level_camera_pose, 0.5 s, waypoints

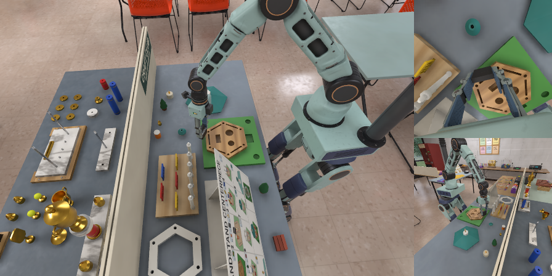R -40 802 615, 1 100 -4, 41 3 91, 47. Base. Camera 1659, -2 82 58, 100 2 0
R490701404501600496541503591047 B500500500

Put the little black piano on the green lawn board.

R507703402505600496495504600039
